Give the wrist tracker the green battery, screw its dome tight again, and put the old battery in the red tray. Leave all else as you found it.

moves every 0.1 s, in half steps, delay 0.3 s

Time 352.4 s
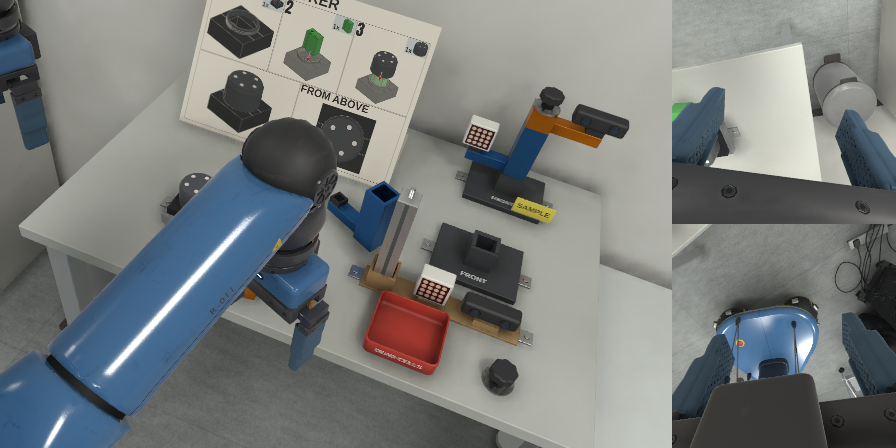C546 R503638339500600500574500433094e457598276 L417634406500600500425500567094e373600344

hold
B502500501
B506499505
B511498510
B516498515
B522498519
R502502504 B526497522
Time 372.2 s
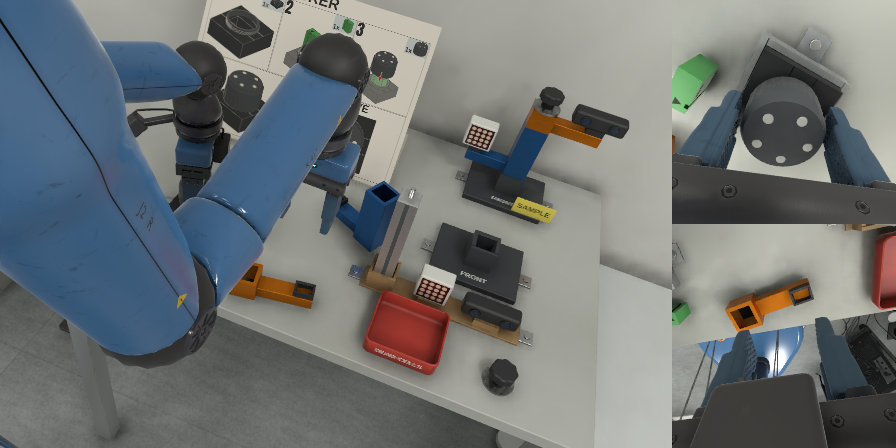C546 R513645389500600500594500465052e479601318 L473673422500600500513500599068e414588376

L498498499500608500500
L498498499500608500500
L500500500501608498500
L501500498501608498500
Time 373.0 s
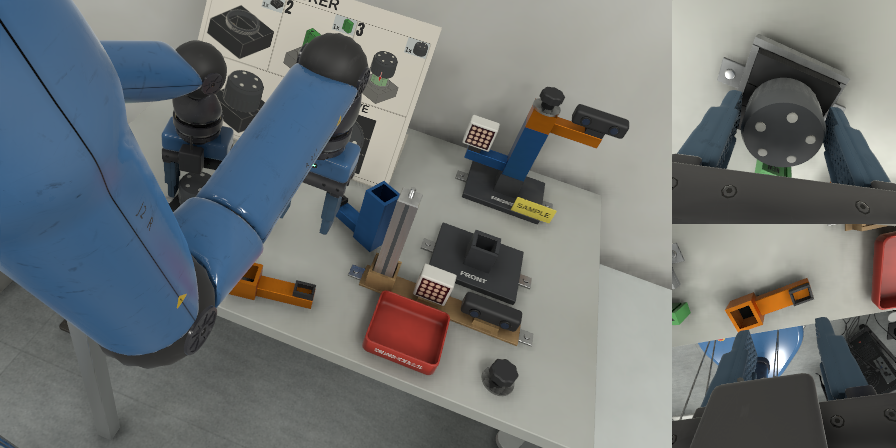C546 R513645389500600500594500465052e479601318 L473673422500600500597500477068e414588376

L500500500500502500500
hold
L500500500500500500460
L500500500500500500460
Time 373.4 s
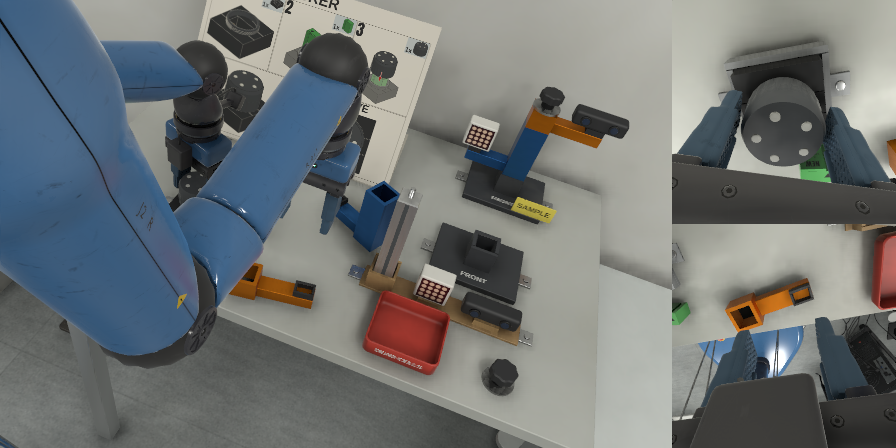C546 R513645389500600500594500465052e479601318 L473673422500600500576500435068e414588376

L500498500500500500460
L500498500500500500460
L500500500500500500490
L500498500500500500490
L500498500500492500490
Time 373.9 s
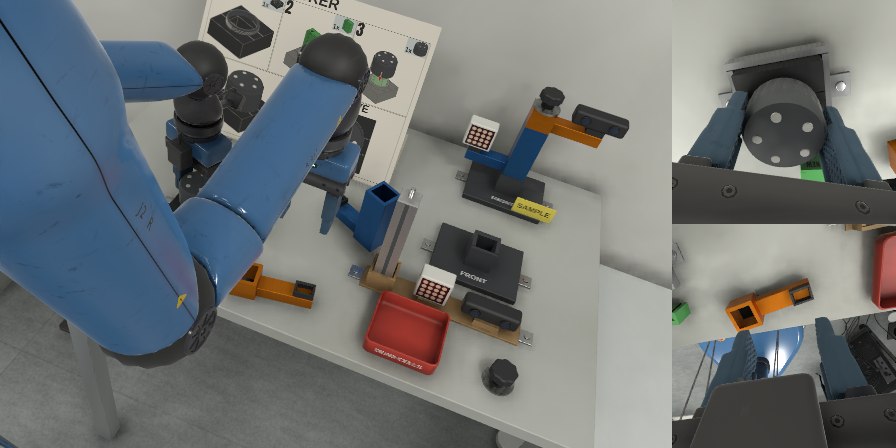C546 R513645389500600500594500465052e479601318 L473673422500600500575500434059e414587376

L500500500500454500500
L500498500500412500500
L500498500500394500500
L500498500500392500500
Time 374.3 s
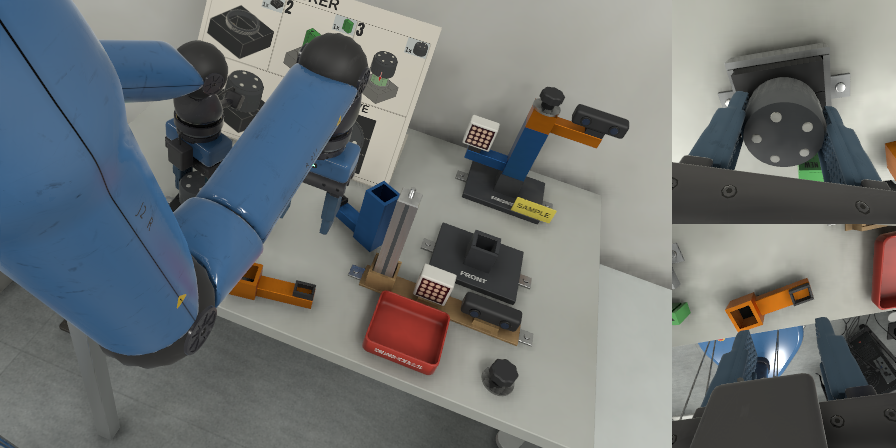C546 R513645389500600500594500465052e479601318 L473673422500600500580500440059e414587376

L500498500502392501500
L500498500502392501500
L500498500500392500500
L500498500500392500500
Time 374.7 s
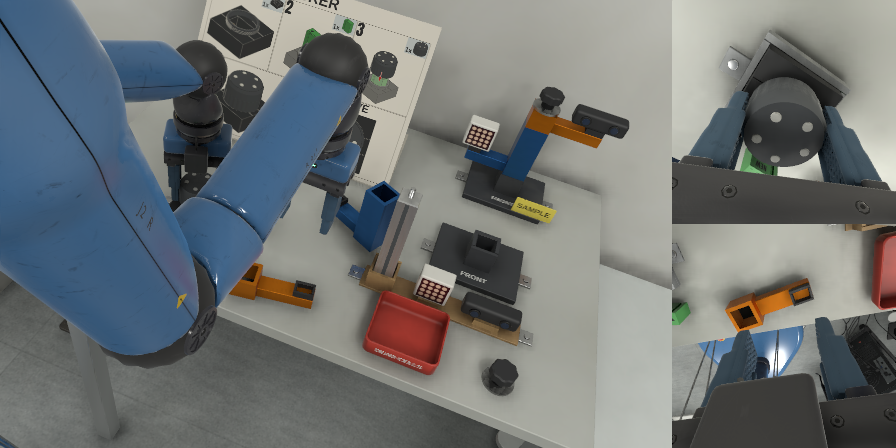C546 R513645389500600500594500465052e479601318 L473673422500600500599500516059e414587376

L500498500500392500500
L500498500500392500500
L500498500500392500500
L500498500500392500500
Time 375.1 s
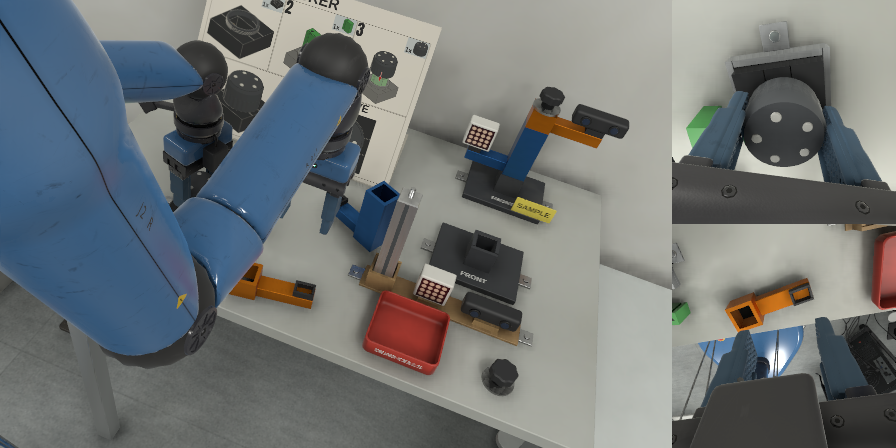C546 R513645389500600500594500465052e479601318 L473673422500600500554500584059e414588376

L500498500500392500500
L500498500500392500500
L500498500500390500500
L500498500501392498500
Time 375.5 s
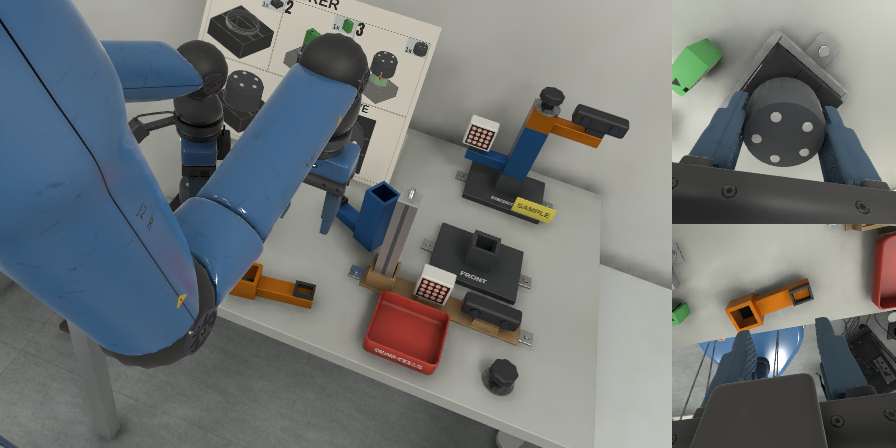C546 R513645389500600500594500465052e479601318 L473673422500600500474500597059e414587376

L500498500501392498500
L500498500500392500500
L500498500500392500500
L500498500500392500500
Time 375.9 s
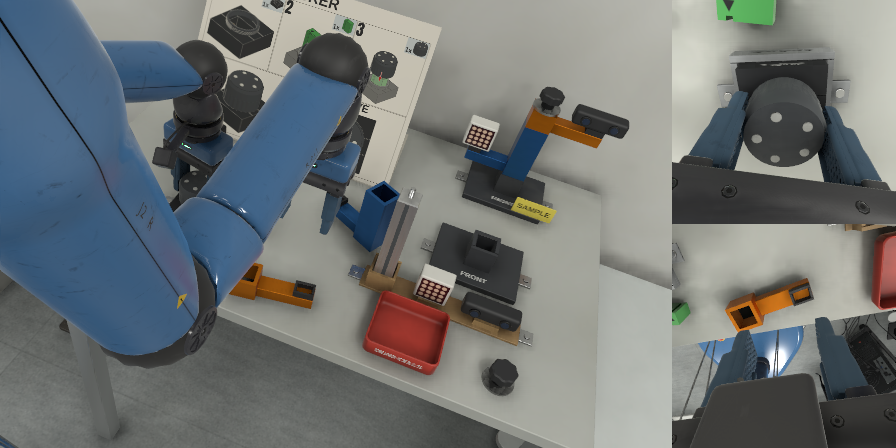C546 R513645389500600500594500465052e479601318 L473673422500600500411500545059e414588376

L500498500500392500500
L500498500500392500500
L500498500500392500500
L500498500500392500500
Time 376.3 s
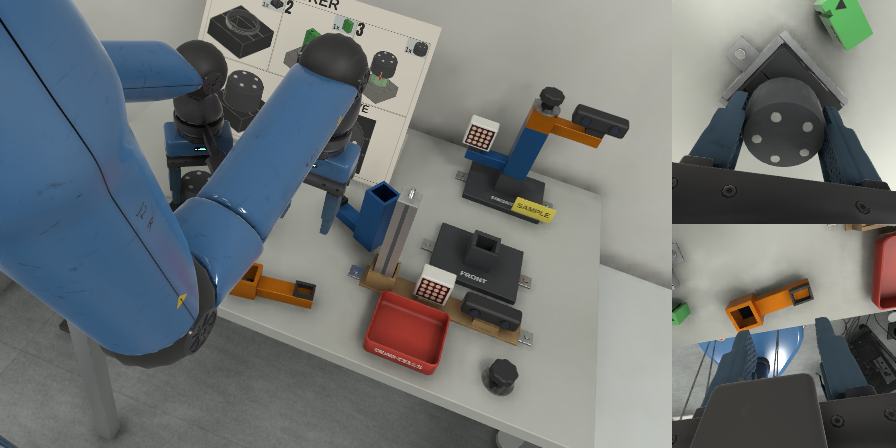C546 R513645389500600500594500465052e479601318 L473673422500600500407500464059e414588376

L500498500500392500500
L500498500502392501500
L500498500502392501500
L500498500501398498500
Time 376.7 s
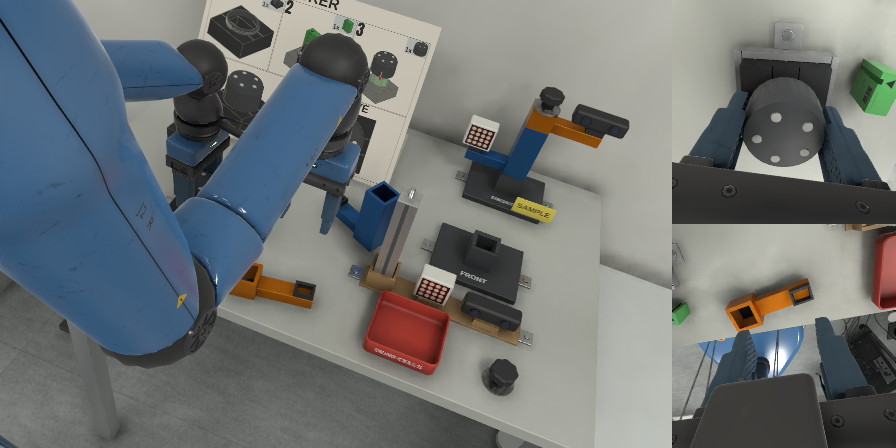C546 R513645389500600500594500465052e479601318 L473673422500600499464499407059e414588376

L499500502501438498500
L499498502500480500500
hold
L500500500
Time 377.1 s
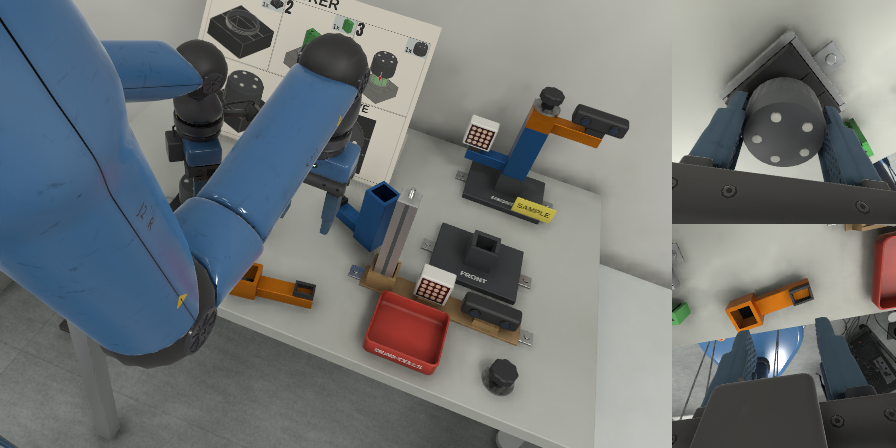C546 R513645389500600500594500465052e479601318 L473673422500600500539500408059e414588376

hold
hold
L500498500500500500510
L500498500500500500509
hold
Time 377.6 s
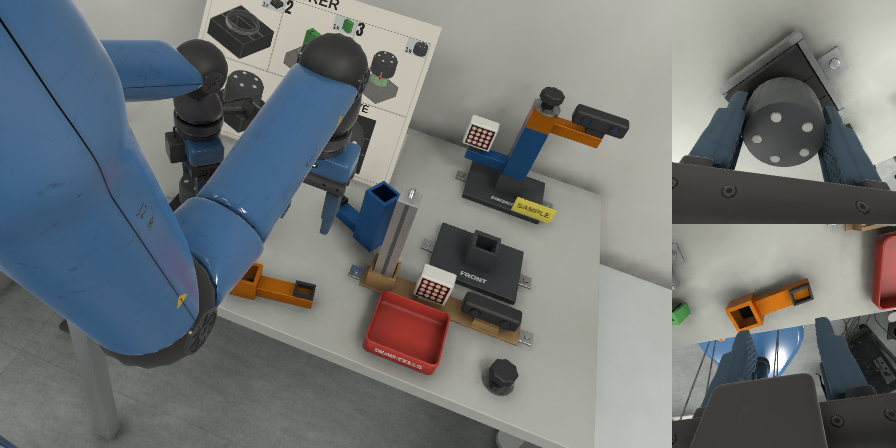C546 R513645389500600500594500465052e479601318 L473673422500600500542500409059e414588376

hold
hold
L498500499
L498500499500508500500
L498500499500542500500
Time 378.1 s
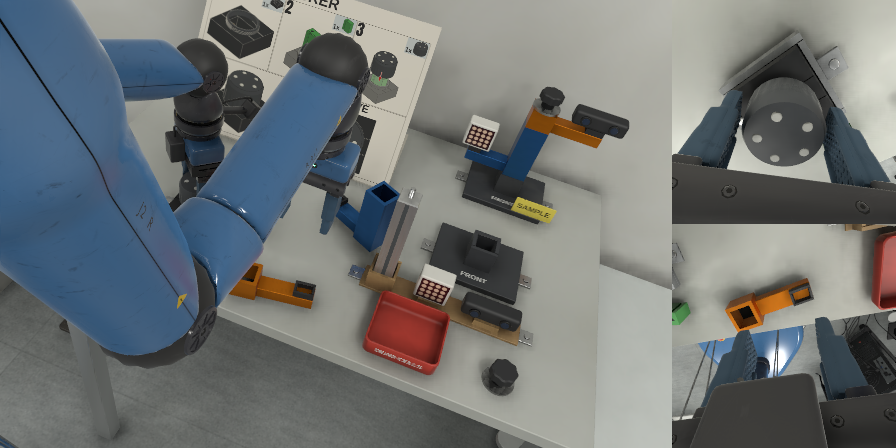C546 R513645389500600500594500465052e479601318 L473673422500600500542500409068e414587376

L500500500500576500500
L500500500500588500500
L501498498500590500500
L501498498500590500500
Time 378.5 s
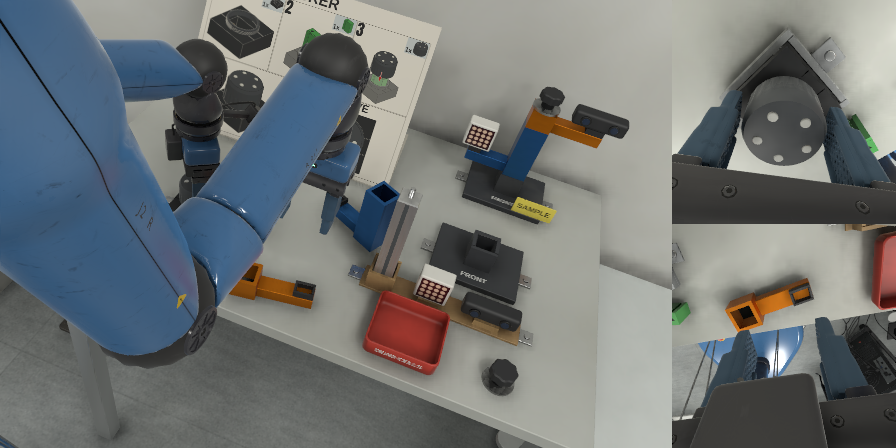C546 R513645389500600500594500465052e479601318 L473673422500600500521500402068e414588376

L500500500500590500500
L500500500500590500500
L500498500500590500500
L500498500500590500500
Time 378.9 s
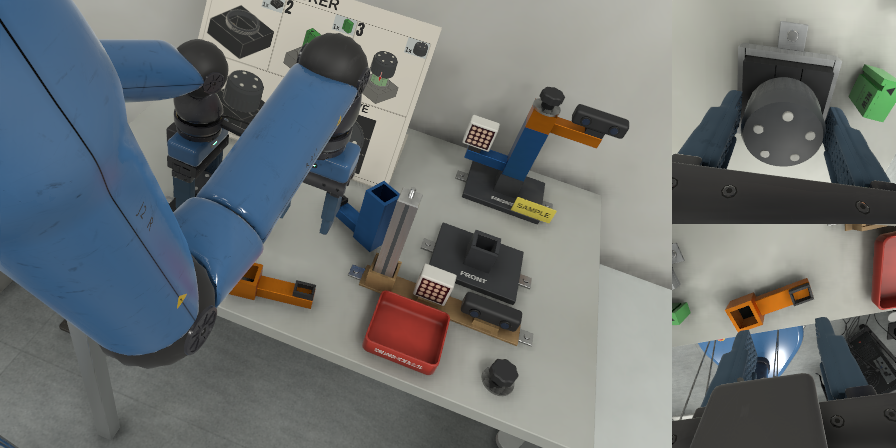C546 R513645389500600500594500465052e479601318 L473673422500600500453500412068e414588376

L498500499500580500500
L498500499500548500500
hold
hold
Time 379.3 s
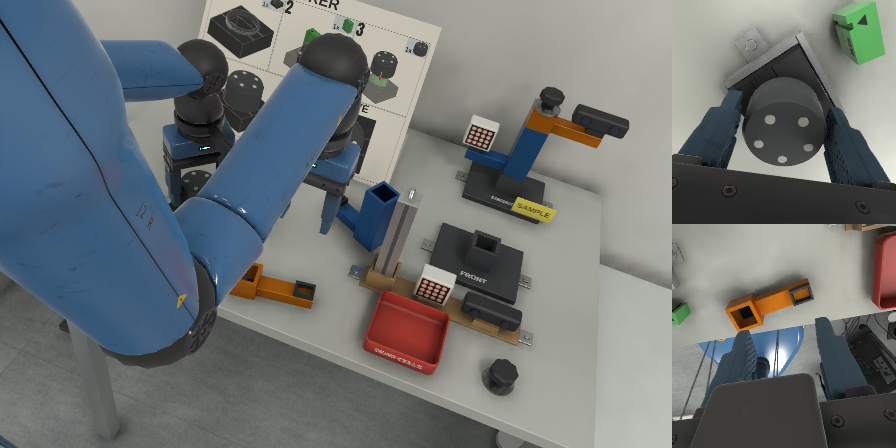C546 R513645389500600500594500465052e479601318 L473673422500600500408500461068e414588376

L500500500500500500460
L500500500500500500460
L500500500500498500460
hold
L500498500500500500460
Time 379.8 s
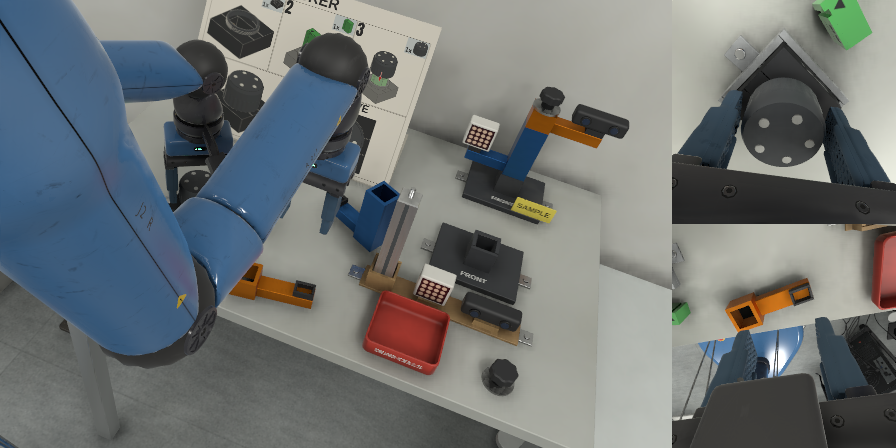C546 R513645389500600500594500465052e479601318 L473673422500600500403500475068e414588376

L500498500500500500490
L500498500500500500490
L500498500500476500490
L500498500500438500500
L500498500500416500500
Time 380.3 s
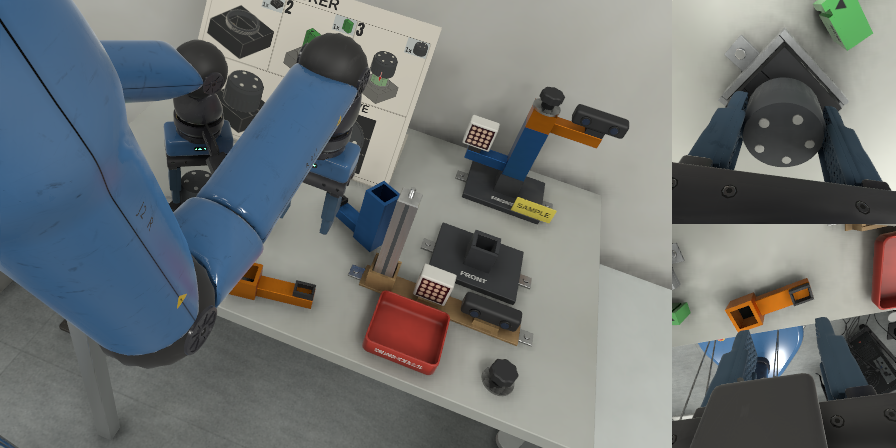C546 R513645389500600500594500465052e479601318 L473673422500600500403500474059e414588376

L500498500501412498500
L500498500501410498500
L500498500500410500500
L499498502500410500500
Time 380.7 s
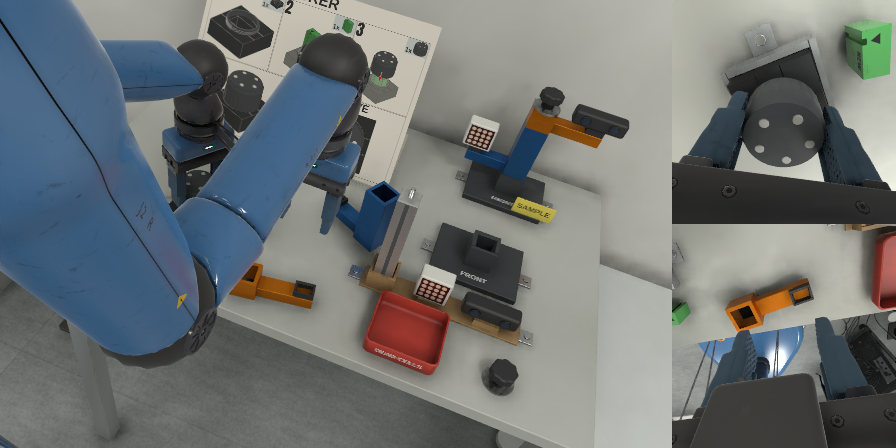C546 R513645389500600500594500465052e479601318 L473673422500600500427500432059e414588376

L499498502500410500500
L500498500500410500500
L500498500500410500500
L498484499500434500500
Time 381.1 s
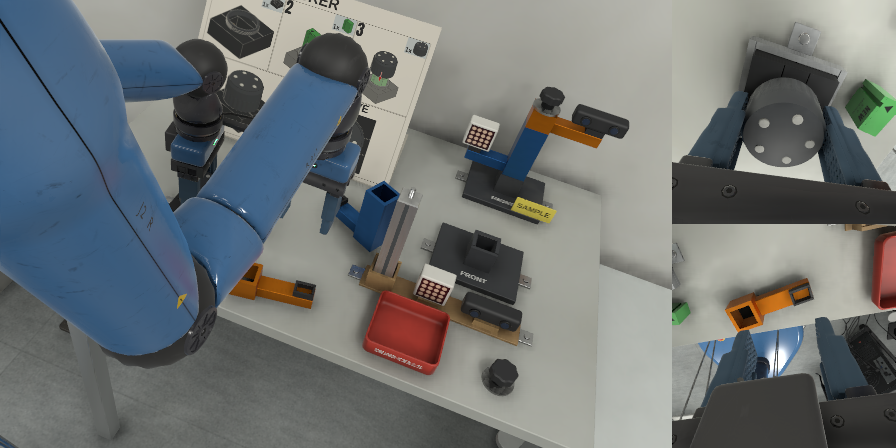C546 R513645389500600500594500465052e479601318 L473673422500600500488500401059e414588376

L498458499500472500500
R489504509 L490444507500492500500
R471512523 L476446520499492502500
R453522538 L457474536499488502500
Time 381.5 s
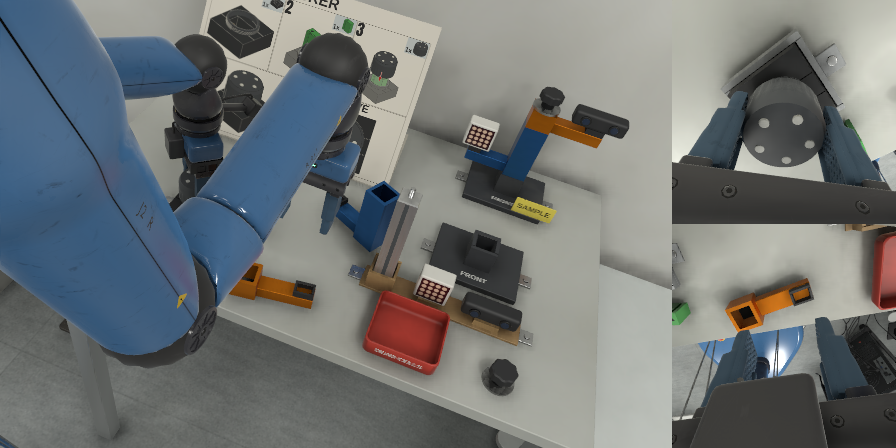C546 R513645389500600500594500465052e479601318 L473670422501600500542500409059e413588375

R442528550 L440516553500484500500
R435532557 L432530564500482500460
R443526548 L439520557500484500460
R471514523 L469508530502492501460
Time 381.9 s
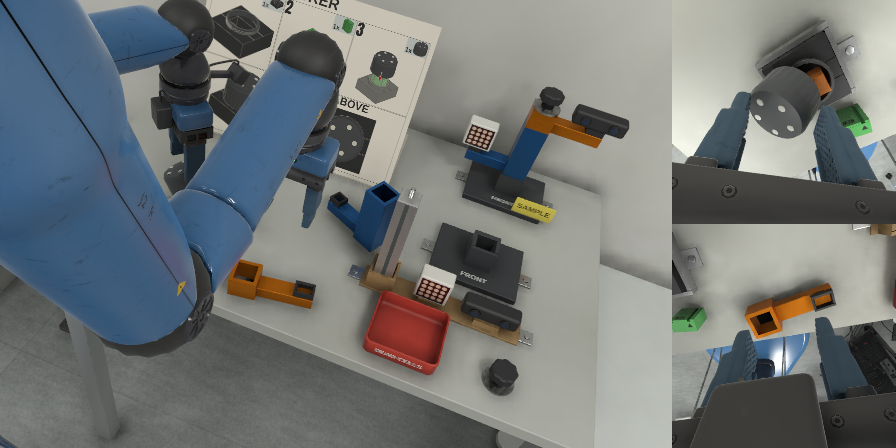C546 R506649395500600500594500466052e478600320 L466662428500600500549500413049e408591375

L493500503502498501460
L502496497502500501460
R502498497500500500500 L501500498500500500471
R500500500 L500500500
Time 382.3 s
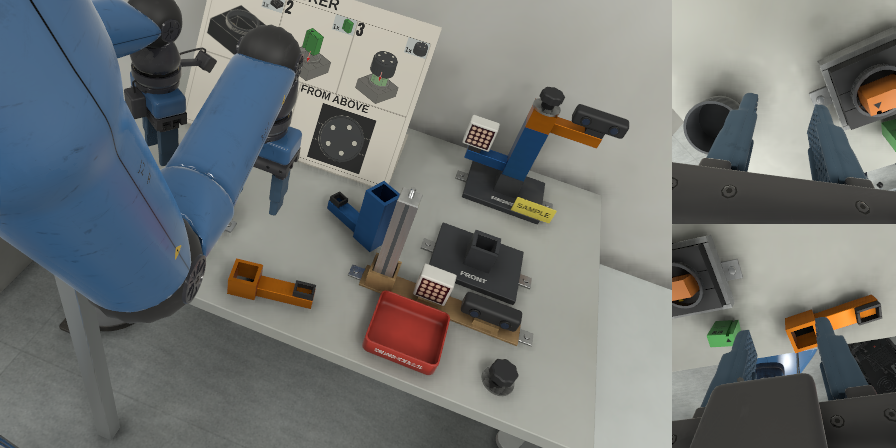C546 R496654403500600499594500465052e476599326 L456666438500600500557500418036e404591379

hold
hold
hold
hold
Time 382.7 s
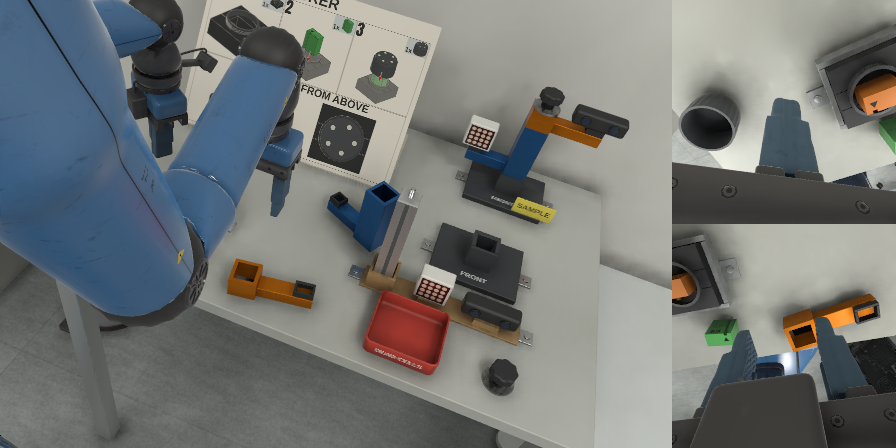C546 R497654403500600500594500465052e476599326 L456666437500600500557500418000e404591379

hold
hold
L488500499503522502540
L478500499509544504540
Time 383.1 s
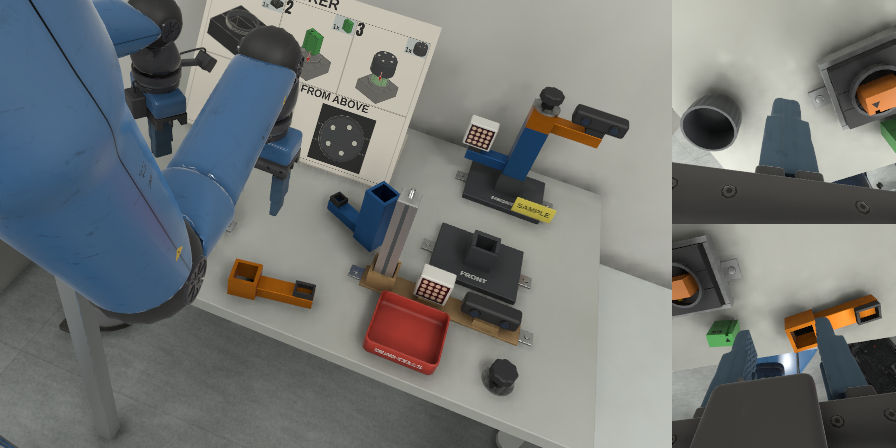C546 R496654403500600500594500465052e476599326 L456666438500600500557500418000e404591379

L473500500520560510540
L469500502528570515540
L472502502531574522540
L476502503530574527540
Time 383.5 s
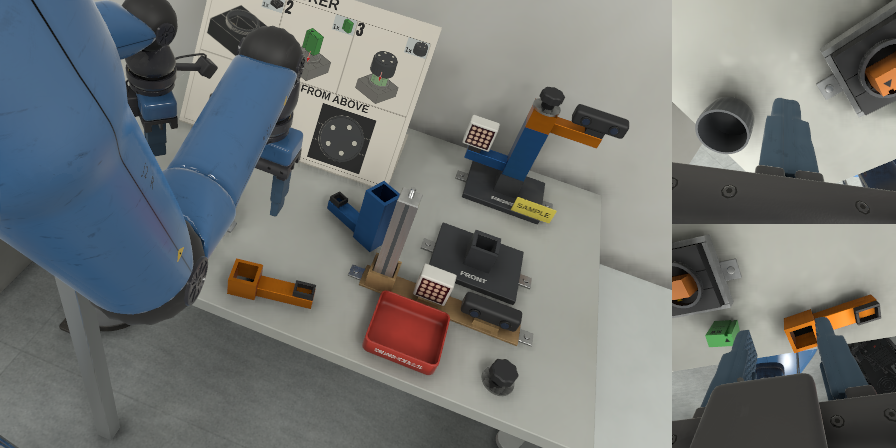C546 R497654403500600500594500465052e476599326 L453666438498600506537506407000e402593377

L479502502528574530540
L479504502526572536535
L478506504527568541500
L478506507526564546500
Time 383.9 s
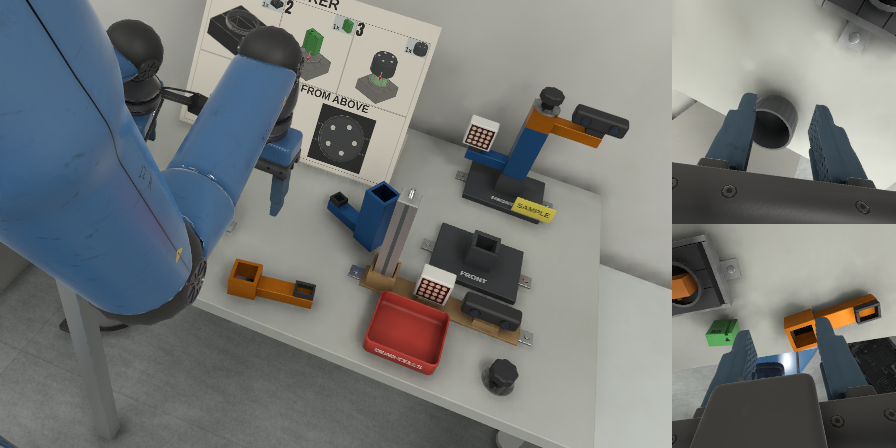C546 R497654403500600500594500465052e476599326 L447666438491595531478529407052e396598366

L477506505524562549500
L476508503523558551500
L479508502515548545500
L482506502507536535500
